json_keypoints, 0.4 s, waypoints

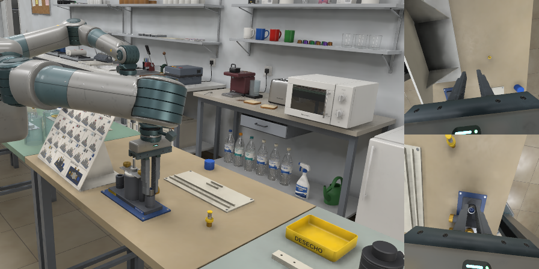R 390 -370 79, -1 0 -100, -100 -1 1, 21. L 539 -3 201, 0 0 -100, 100 0 0, 32. Base. Camera -245 -1275 590, 66 70 -28, 74 -67 5
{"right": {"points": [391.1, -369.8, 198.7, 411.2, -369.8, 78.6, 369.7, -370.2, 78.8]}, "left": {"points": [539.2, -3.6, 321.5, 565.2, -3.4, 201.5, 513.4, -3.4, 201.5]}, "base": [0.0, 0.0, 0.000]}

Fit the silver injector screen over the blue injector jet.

{"right": {"points": [391.4, -369.1, 197.7, 417.7, -369.0, 77.6, 364.2, -369.6, 77.9]}, "left": {"points": [539.1, -3.4, 321.5, 565.2, -3.3, 201.6, 513.4, -3.3, 201.5]}, "base": [0.0, -0.1, 0.000]}
